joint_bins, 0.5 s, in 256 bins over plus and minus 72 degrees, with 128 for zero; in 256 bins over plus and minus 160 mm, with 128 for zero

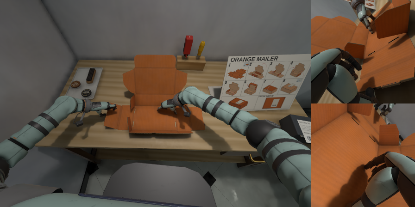R joints 49 24 -59 67 94 -55 -36, 477 -14 10, 4 2 -100, 11 99 2, 63, tips 12 -14 102, 13 87 104, 5 36 63. L joints 11 52 -22 91 111 -55 -49, 426 286 43, 12 -20 -97, -50 83 -24, 26, tips 14 -12 90, 13 -66 91, 5 -37 62. Torso joints 288. Base. Head 5 52. Camera 103 9 654, 55 5 -83, 9 -100 -1

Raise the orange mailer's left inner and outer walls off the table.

128 128 128 128 128 128 128 153 128 127 128 128 128 128 128 128 128 125 121 136 112 146 120 104 80 126 128 128 128 128 128 128 128 128 128 128 128 128 128 128
